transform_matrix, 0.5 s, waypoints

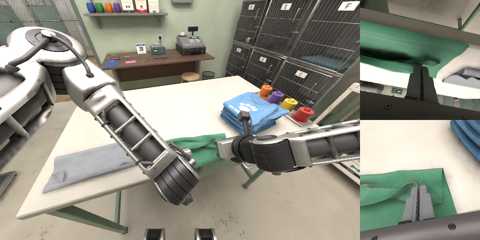R 394 -148 876, 67 18 -73, 26 -97 0, 2. L 345 41 875, 67 17 -73, -25 97 0, 2. Base. Head 0 43. Camera 123 0 1243, 73 0 -68, 0 -100 0
right matrix: 0.701 0.258 0.665 0.394 0.188 -0.966 0.177 -0.148 0.688 0.001 -0.725 0.876; gripper: 0.002
left matrix: -0.702 -0.253 0.665 0.345 -0.184 0.967 0.175 0.041 -0.688 0.001 -0.726 0.875; gripper: 0.002
base: 0.000 0.000 0.000
head: -0.001 0.749

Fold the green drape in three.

right matrix: 0.739 0.259 0.622 0.384 0.198 -0.966 0.167 -0.150 0.644 0.000 -0.765 0.884; gripper: 0.000
left matrix: -0.680 -0.254 0.688 0.325 -0.174 0.967 0.184 0.037 -0.712 0.005 -0.702 0.883; gripper: 0.000
head: 0.000 0.747
